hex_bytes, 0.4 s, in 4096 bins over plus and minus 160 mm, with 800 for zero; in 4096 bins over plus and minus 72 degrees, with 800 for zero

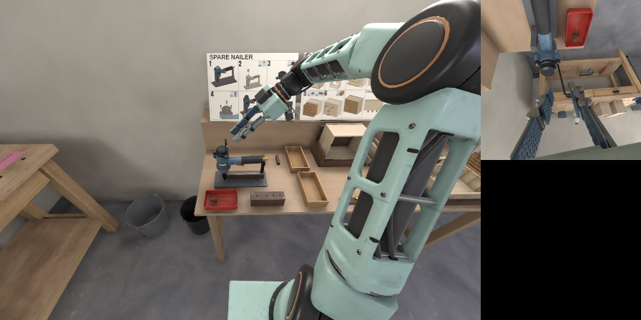R -10 356 502, -70 70 -10, 23 9 -97, 32. Base. Camera 1472, 0 70 72, 100 0 0

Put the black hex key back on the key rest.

80E823A068197E67FADAE800800800
